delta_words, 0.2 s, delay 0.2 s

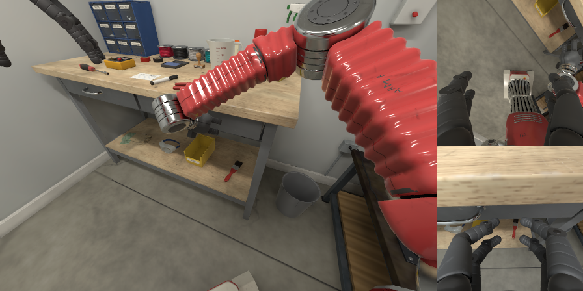R -35 319 485, 32 60 73, 91 0 -41, 34, tips 19 -25 147, 18 25 147, -18 25 147, -18 -25 147. L -305 57 305, 0 100 0, 93 0 36, 126, tips 18 74 147, 18 -74 147, -18 -74 147, -18 74 147. Camera 1129, 0 66 75, 100 0 0

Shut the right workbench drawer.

R left 18 up 24 near 39 tipnear 6 tipleft 3 open 7t500498500i500502500m500502500r500497500 L right 0 tipaway 0
